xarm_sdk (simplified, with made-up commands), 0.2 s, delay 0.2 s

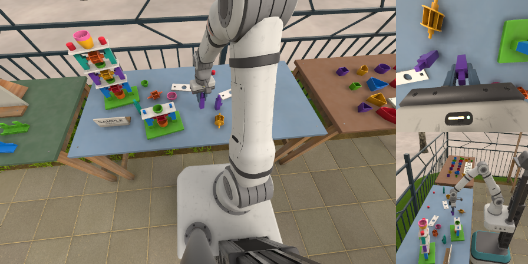R 518 85 107, 0 1 -100, -26 97 1, 23. Base. Camera -11 145 704, 49 -4 -87, -8 -100 0
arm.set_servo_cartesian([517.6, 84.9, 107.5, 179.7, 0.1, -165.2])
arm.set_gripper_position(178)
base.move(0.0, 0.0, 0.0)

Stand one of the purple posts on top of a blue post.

arm.set_servo_cartesian([510.4, 102.8, 150.1, 180.2, -0.1, -147.3])
arm.set_gripper_position(108)
base.move(0.1, 0.0, 0.0)
